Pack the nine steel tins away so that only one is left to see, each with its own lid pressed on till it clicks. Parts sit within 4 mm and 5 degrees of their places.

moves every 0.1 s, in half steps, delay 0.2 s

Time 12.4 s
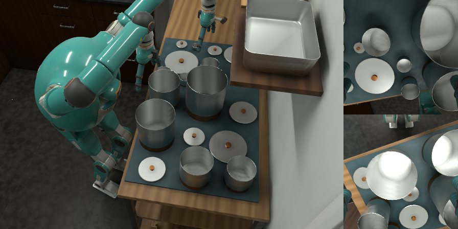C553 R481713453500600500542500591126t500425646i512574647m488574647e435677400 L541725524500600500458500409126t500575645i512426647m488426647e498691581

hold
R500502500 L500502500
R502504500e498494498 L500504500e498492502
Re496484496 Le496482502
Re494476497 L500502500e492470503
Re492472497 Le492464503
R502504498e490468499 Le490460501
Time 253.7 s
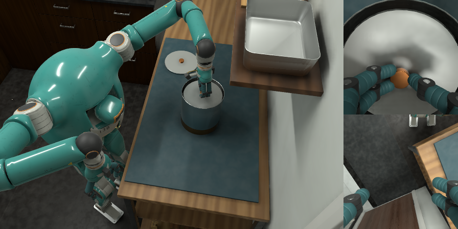C553 R448737354500600500554500584082t500450646i512549647m488549647e379681329 L537752468503600498474503596015t500518644i512486646m488485646e515695542

L500514500
L500518500
L500522500
L500524500t500474487i500520491m500522490
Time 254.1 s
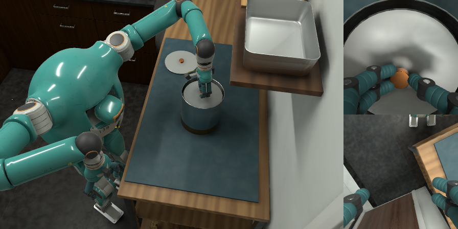C553 R448737354500600500554500584082t500450646i512549647m488549647e379681329 L537752468504600498474503596015t500518644i512486646m488485646e515696542

L500526500
L500530500
R504500499 L503500501
L501500502
hold
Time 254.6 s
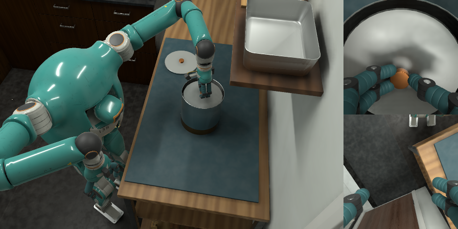C553 R448738354500600500554500584082t500450646i512549647m488549647e379681329 L537752467503600498474503596015t500517644i512486646m488485646e516696542

R499496503
hold
hold
Lt500483493i500513495m500514495
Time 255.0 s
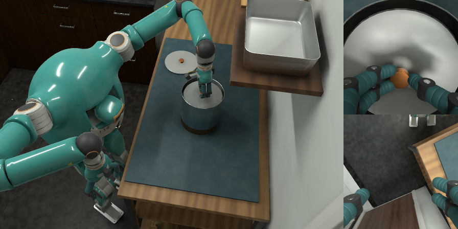C553 R448737354500600500554500584082t500450646i512549647m488549647e379681329 L537752467503600498474503596015t500518644i512486646m488485646e516696542

L498498501t500497499i500502499m500502499
Lt500501500i500499500m500499500
L500498500t500502500i500498500m500498500
L500490500t500502500i500498500m500498500
L500480500t500502500
L500466500
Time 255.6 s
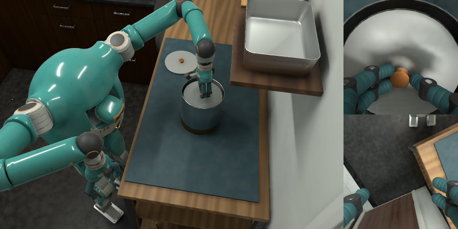C553 R449737354500600500554500584082t500450646i512549647m488549647e379681329 L537751468503600498474503596020t500520644i512483646m488482647e516696542

L500460500t500500501i500497500m500497500
L500464500t500500501i500496500
L502476499t500501501
L500488500
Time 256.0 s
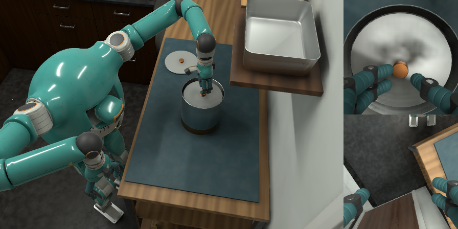C553 R449737354500600500554500584082t500450646i512549647m488549647e379681329 L537743468503600498474503596024t500521645i512481646m488480647e515694541

hold
hold
hold
L500494500501500502500t500503500i500497500m500497500
L502486499
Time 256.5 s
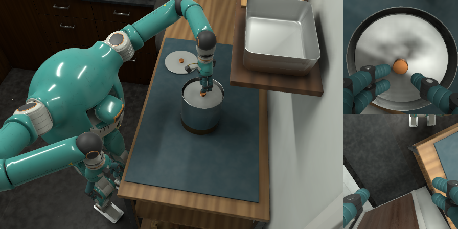C553 R449738354500600500554500584082t500450646i512549647m488549647e379681329 L537742468503600498474503596026t500522645i512479646m488478647e515693541

L502484499501500502500
L500488500501500502500
L500494500
hold
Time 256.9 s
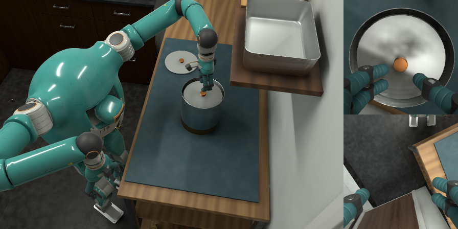C553 R449738354500600500554500584082t500450646i512549647m488549647e379681329 L537739468502600498474502596032t500525645i512476646m488476647e515693540

L500504500501500502500
L500510500
L500518500503500503500
L500520500
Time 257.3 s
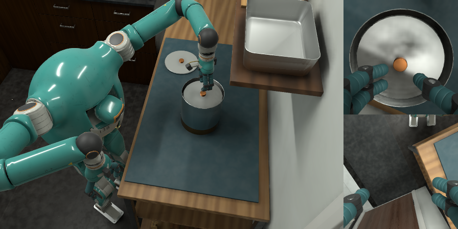C553 R449738354500600500554500584082t500450646i512549647m488549647e379681329 L537740468501600499474502596032t500525645i512476646m488476647e516693540

hold
L500504500
hold
hold
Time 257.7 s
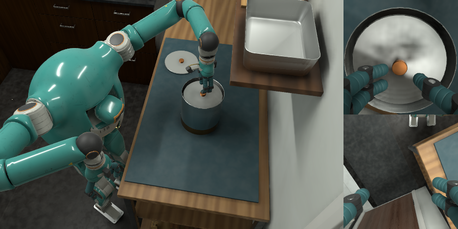C553 R449738354500600500554500584082t500450646i512549647m488549647e379681329 L537742468500600500474500596032t500525645i512476646m488476647e516694539

B500501503
B500503512
B499506526
R501500502 B498509540
B498511552
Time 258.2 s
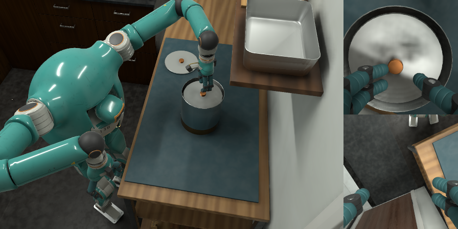C553 R453738356500600500551500586082t500450646i512549647m488549647e384681329 L537742473500600500470500595032t500525645i512476646m488476647e514694544

B498513561
B497515568
B497517573
B497517577
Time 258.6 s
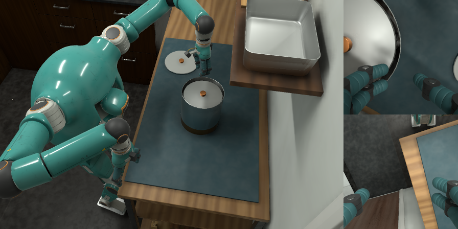C553 R471738370500600500535500594082t500450646i512549647m488549647e408681331 L534742500500600500454500589032t500525645i512476646m488476647e499694566

B497517576
B497516572
B497515566
B498513559
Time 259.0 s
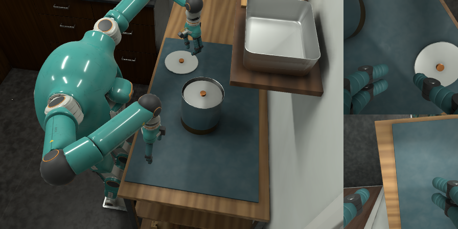C553 R489738391500600500516500599082t500450646i512549647m488549647e432681338 L525742531500600500437500578032t500525645i512476646m488476647e480694585

B498511549
B499508536
L500500498 B499505523
hold
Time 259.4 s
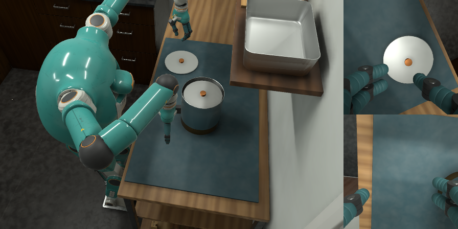C553 R502738411500600500498500600082t500450646i512549647m488549647e457681352 L512742555500600499425500566032t500525645i512476646m488476647e455694603

hold
hold
hold
hold
